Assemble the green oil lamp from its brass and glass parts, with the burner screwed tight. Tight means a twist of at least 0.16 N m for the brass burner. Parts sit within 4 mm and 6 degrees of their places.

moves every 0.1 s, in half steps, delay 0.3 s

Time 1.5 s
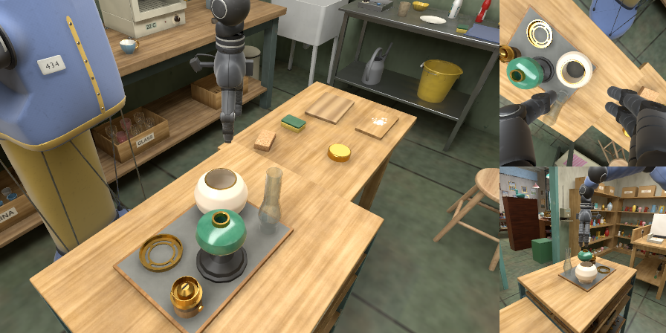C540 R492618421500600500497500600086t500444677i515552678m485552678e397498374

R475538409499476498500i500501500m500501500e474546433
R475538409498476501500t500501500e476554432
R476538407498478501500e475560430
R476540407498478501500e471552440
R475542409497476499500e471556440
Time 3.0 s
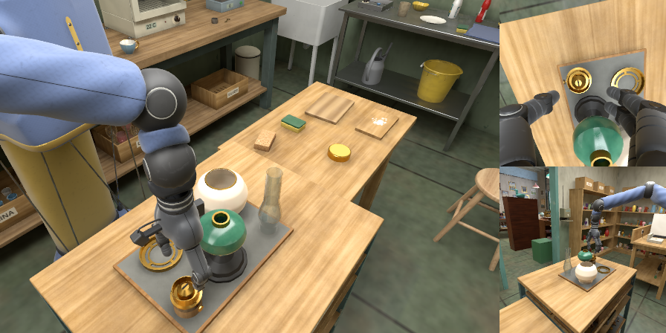C540 R475654348500600500436500577081t500447677i515551678m485551678e372532333

R499506503500500500500
hold
hold
hold
hold
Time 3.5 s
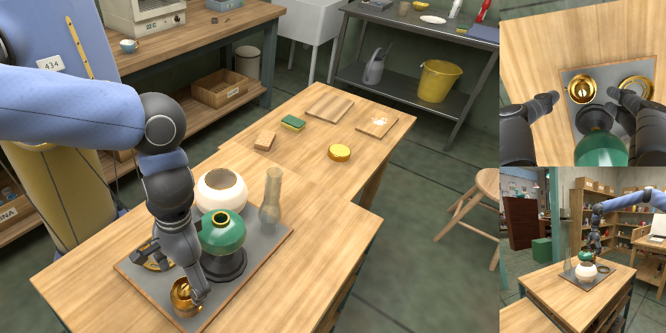C540 R474659346500600500436500577081t500447677i515551678m485551678e372538330

hold
R499494506
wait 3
R499510503t500508500i500492500m500492500
R499524503t500503500i500498500m500498500
R499534503t500511498i500491499m500491499
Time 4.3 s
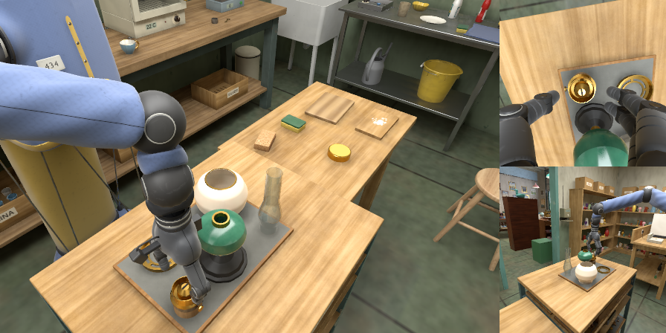C540 R474658346500600500436500577081t500447677i515551678m485551678e372537330

R499536503t500505500i500495500m500495500
R499528503t500505500i500495500m500495500
R499516503t500506500i500495500m500495500
Rt500515497i500489498m500489498
Rt500499500i500499500m500499500
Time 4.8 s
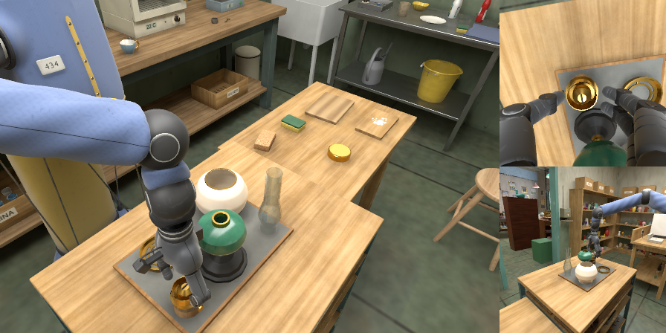C540 R475667346500600500436500577063t500457676i515543678m485543678e374542329

hold
Rt500492501i500504501m500504501
R499498503t500503501i500497501m500496501
R499498503t500504500m500496500
Rt500505500i500495500m500495500
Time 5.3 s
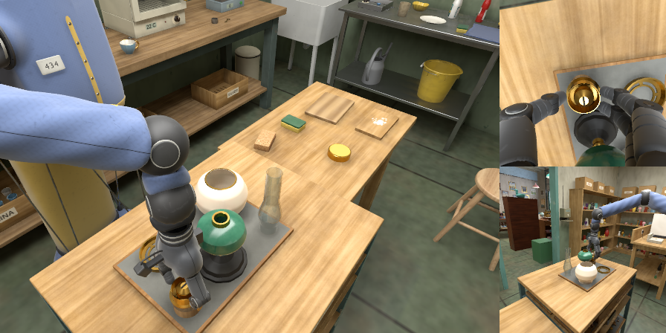C540 R474668346500600500436500577060t500457676i515540678m485540678e374543328

Rt500505500i500495500m500495500
Rt500506499i500495499m500495499
Rt500515496i500488497m500489497
R499494503t500522493i500483495m500483495
R499482503t500519494i500485496m500486496
R499462503500502500500t500519495m500485497e496484505
R499436506500504500500t500518495m500486497e492470510
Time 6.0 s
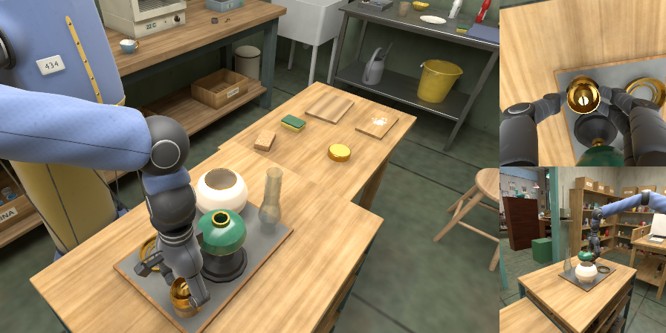C540 R475668346500600500436500577048t500464676i515535678m485535678e374543328

R501416509500504500500t500517496i500486497e492462513
R506404516500504500500m500487497e496460515
R513400523498506501500t500516496i500487497e503460519
R520408537498506501500e515460526
R528414549500504500500e523460530
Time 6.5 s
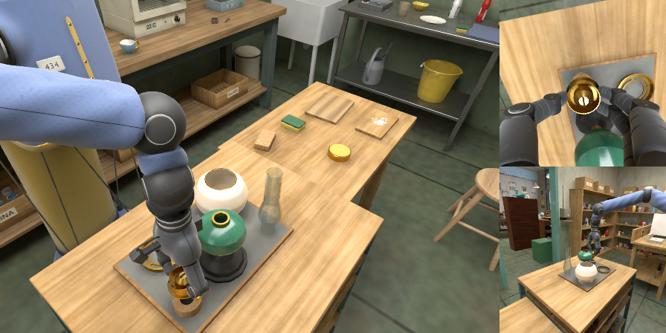C540 R475654347500600500438500578048t500464676i515535678m485534678e371534331

R532420558500506500500m500488497e531462535
R535430566e538450546
R540442574500504500500i500488497e545444556
R541456576500506500500t500515496e548462550
R536476568e545488535
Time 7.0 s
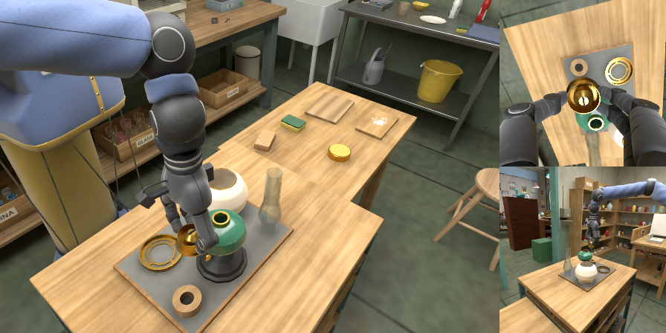C540 R482631359501600500442500582048t500464676i515535678m485534678e376521341

R528494553500504500500e539502522
R517510532
R506516516
R499514506
R498506504
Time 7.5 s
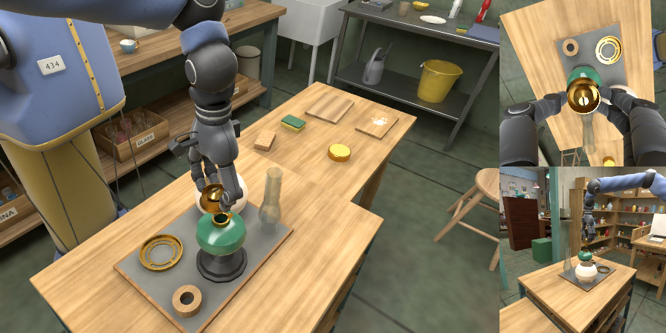C540 R491625375500600499446501584048t500464676i515535678m485534678e386515350

hold
hold
hold
hold
hold
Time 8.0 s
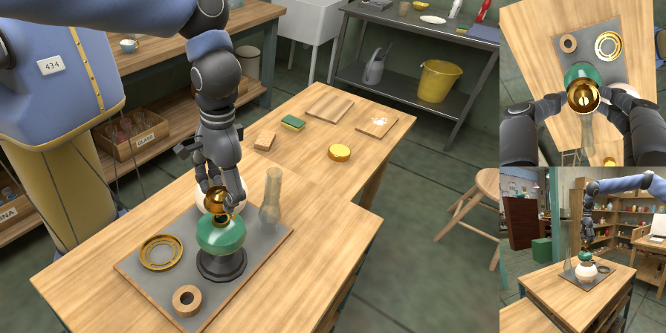C540 R491627376500600500445500584048t500464676i515535678m485534678e387517349

R499500503
R501502502
R501502502
R501502502
R499504503
R499506503
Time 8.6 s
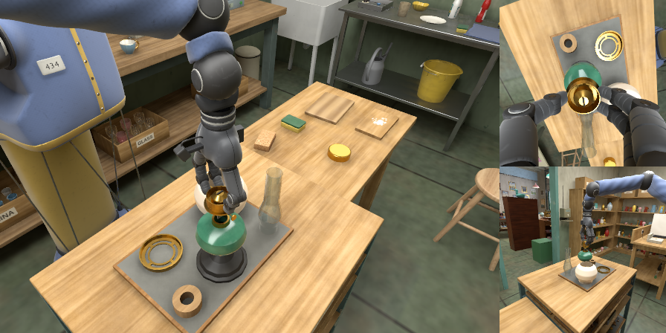C540 R492628376500600500445500584048t500464676i515535678m485534678e387517349

R499508503
R498508504
R498508504
R498508504
R499508503
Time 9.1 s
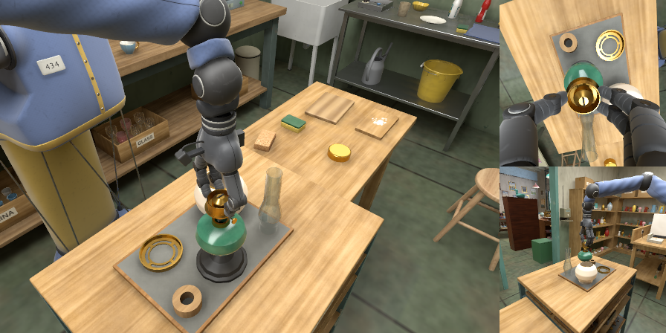C540 R492631376500600500445500584048t500464676i515535678m485534678e388519348

R499508503
R499508503
R499496503
hold
R499496503
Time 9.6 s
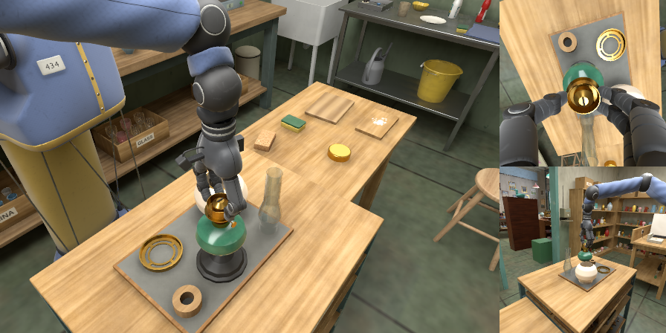C540 R492633376500600500445500584048t500464676i515535678m485534677e388520347

hold
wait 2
R499496503500524500500t500517496i500487498m500487498
R498496504500550500500
R498496504500574500500e505522489
R498498504500590500500
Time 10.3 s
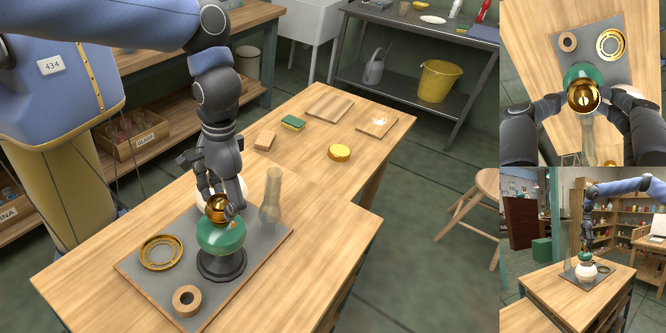C540 R492633375500600500451500587048t500464676i515535678m485534678e388521347

R501498504500598500500t500516496i500488497m500488497
R501498504500600500500e507526488
R501498504500600500500t500514497i500490498m500490498
R501498504498600501500
R501498504500596500500e506524491
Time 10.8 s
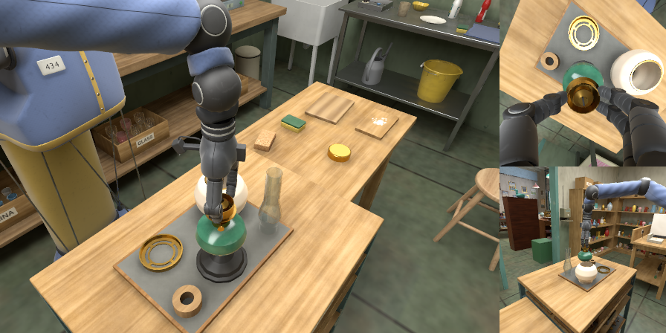C540 R492633375500600500530500595048t500464676i515534678m485534678e388527344

R499498503500596500500i500491498m500491498
R499498503500592500500t500514497
R501498504500588500500e504504499
R501498504500588500500e503486508
R501498504500590500500i500492498
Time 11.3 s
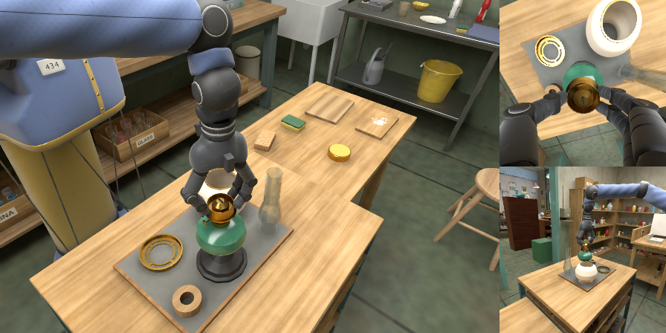C540 R491633375500600500594500535048t500463677i515534678m485534678e389533341

R502498503500594500500e503518493
R501498502500596500500
R501498504500576500500
R501498504500538500500
hold
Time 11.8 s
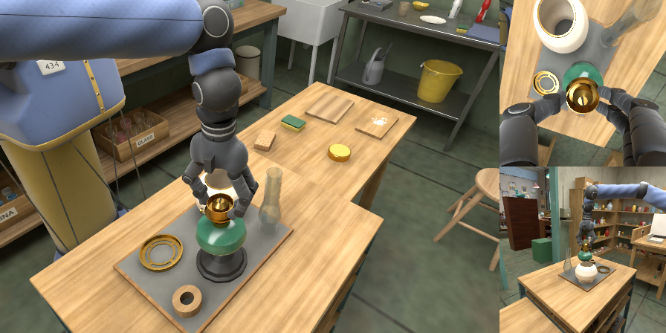C540 R491633376500600500587500451048t500463677i515534678m485534678e390534341

hold
R499496503500500500500
hold
hold
hold
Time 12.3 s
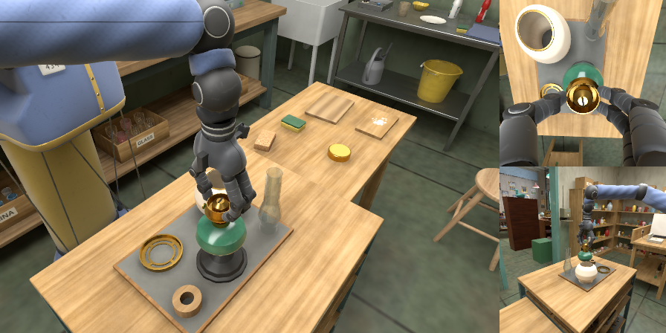C540 R491633376500600500577500436048t500463677i515534678m485534678e390535340

R499496503500500500500
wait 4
R499498503499498498500t500507498i500496499m500496499e502496503
R501498502499496498500t500499500i500499500m500499500e502488506
Rt500499500i500502500m500502500e501484509
R501498504500494500500t500498500i500503500m500503500
R499498503500474500500t500497500i500505500m500505500
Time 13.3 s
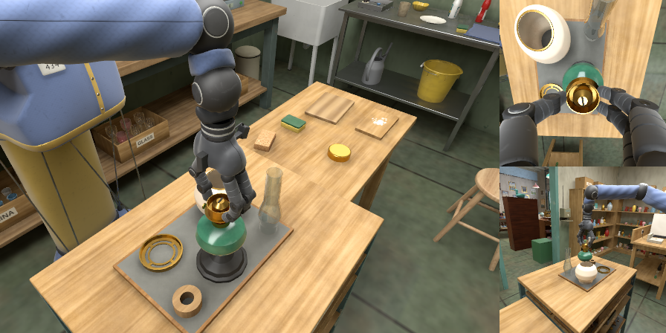C540 R491633376500600500578500437050t500462677i515534678m485534678e389533340

R499498503500452500500t500496500i500505500m500506500
R499498503500426500500
R498496504499410498500t500499500
R498496504499402498500
R498496504500402500500t500501500i500501500e502478513
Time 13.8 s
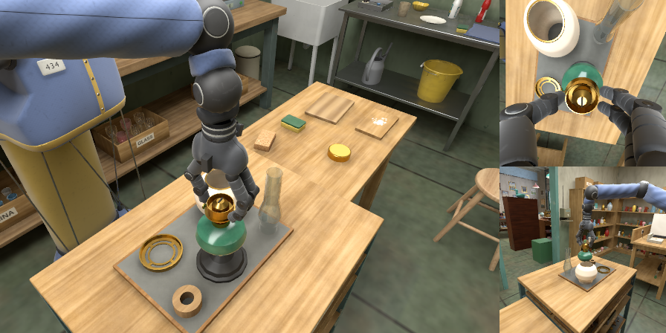C540 R492634375500600500594500467060t500457677i515540678m485540678e389531342

R499496503498402501500
R499496503500400500500
R501496504500400500500e501482512
R499498503500402500500
R499496503500402500500e502480513
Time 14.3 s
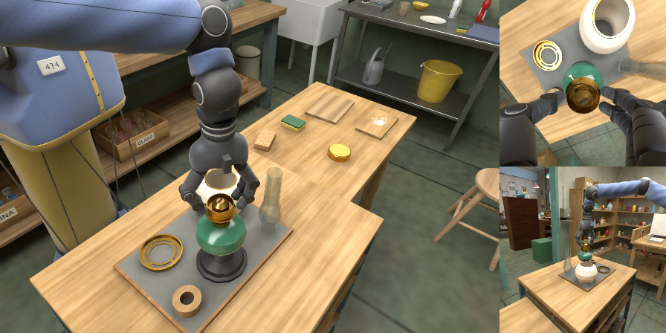C540 R492633376500600500583500556061t500457677i515541678m485541678e389525345

R498496501499400498500
R499496503499400498500e501476516
R498498504500402500500
R499496506500402500500
R501498504500402500500e505476521
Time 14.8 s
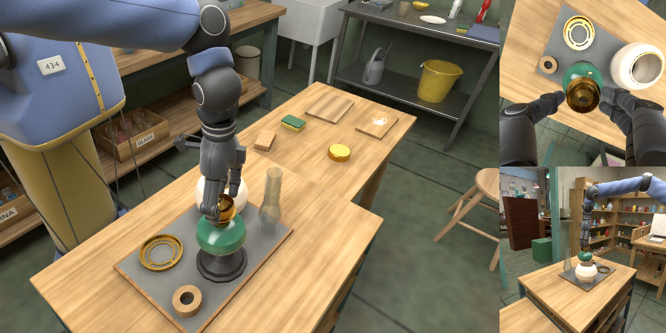C540 R492634375500600500505500600061t500457677i515541678m485541678e388518349

R499496503500402500500
R498496504499400498500
R499496503499400498500e503476522
R499496503500402500500
R499496503500402500500e506474527
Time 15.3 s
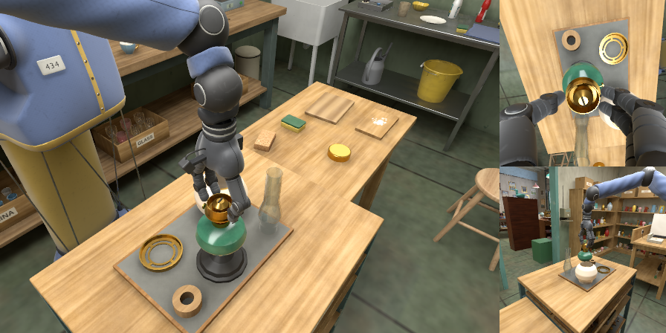C540 R492634376500600500423500563061t500457677i515541678m485541678e388511354

R499498503499398498500
R498496504499398498500
R497496502500396500500e507474532
R499496503500396500500
R501496504500396500500
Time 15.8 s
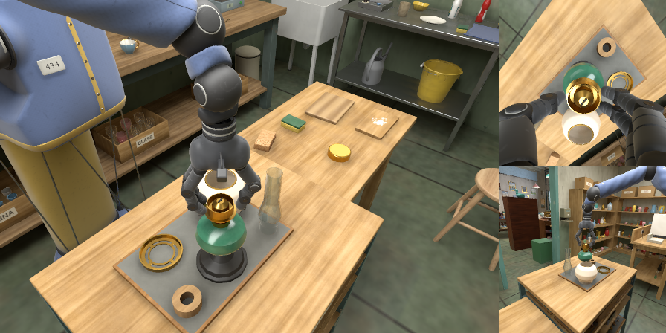C540 R492633376500600500403500474061t500457677i515541678m485541678e388503362

R499498503500396500500
R499496503499402498500e507484522
R498496504499406498500e504496507
R497498502500406500500e504504499
R498498501500406500500t500502500i500498500m500499500e505508497
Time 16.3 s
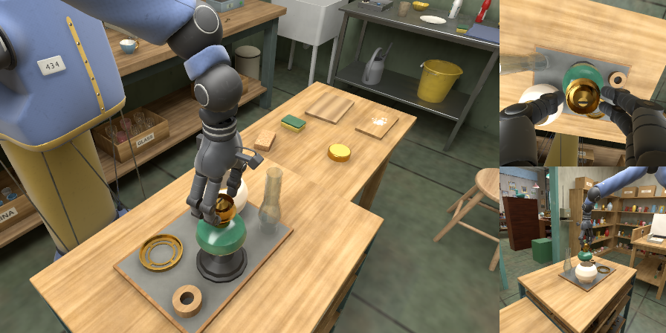C540 R492633376500600500466500406061t500457677i515541678m485541678e390495371

R501496502500434500500t500505500i500495500m500495500e504512492
Rt500505500e503516483
Rt500501500i500495500m500495500e503520479
Ri500495500m500495500e503520479
R498498504500518500500t500506499i500497500m500498500e502532467
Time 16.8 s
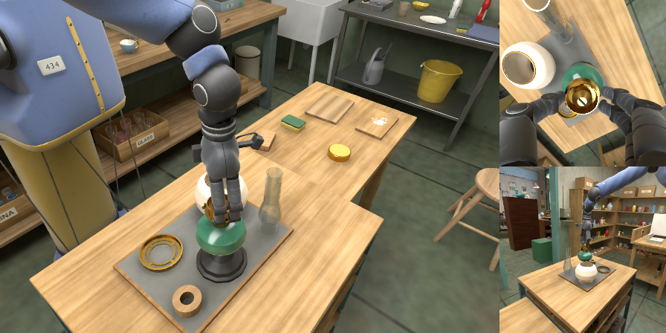C540 R492633376500600500530500405055t500460677i515537678m485538678e389496370

R498498504500540500500t500516496i500491498m500491498
R497498502500566500500t500525493i500485496m500484496
R498498504500586500500i500485496
R497498502500598500500i500484496m500484496
R497496502500602500500t500520494i500485496
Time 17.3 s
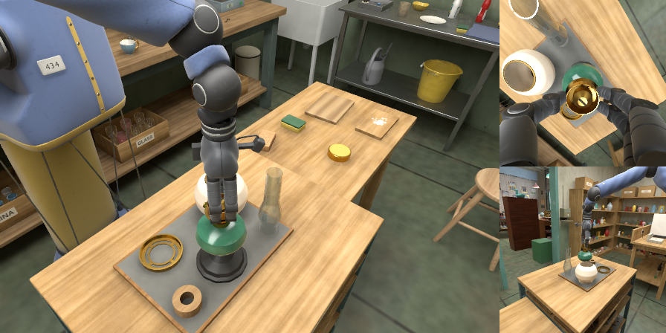C540 R492634376500600500503500400049t500463676i515534678m485535678e388502363

R497496502501602502500t500518495i500487497m500486497e507534474
R498498504501600502500m500487497
R498498504500600500500t500517496i500488497
R498498504500600500500e504534478
R498498504500598500500m500488497
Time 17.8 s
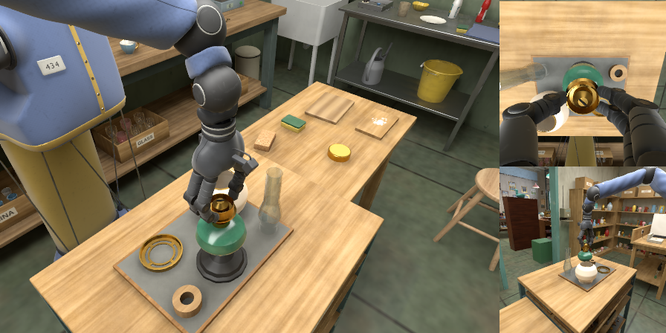C540 R492634376500600500421500439048t500463676i515534678m485535678e388510355

R499498506500600500500t500517496
R498498504500600500500e507532481
R499498506500600500500
R499498506500600500500
R501498504500600500500e507530486
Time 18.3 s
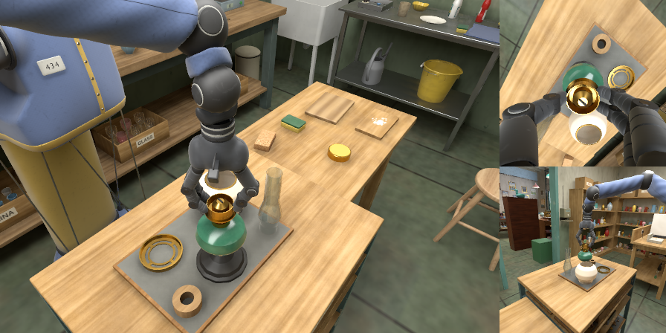C540 R491634375500600500404500528049t500463677i515533678m485535678e388518349

R501498504500600500500
R501498504500598500500
R501498504500596500500e507526488
R501498504500596500500
R501498504500594500500
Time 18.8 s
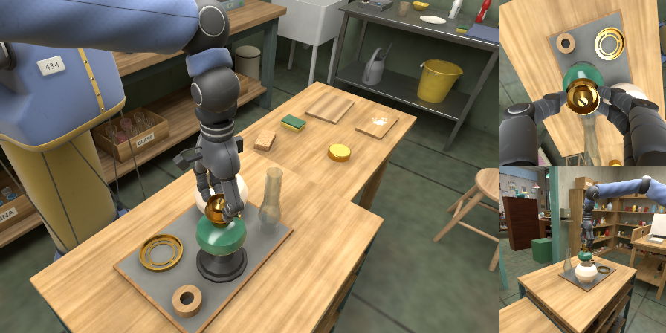C540 R491634375500600500474500597048t500463676i515534678m485535678e388526344

R501498502500594500500e507526488
R501498502500596500500
R502498503500596500500e503522491
R501498502500590500500
R501498502500588500500e503502501
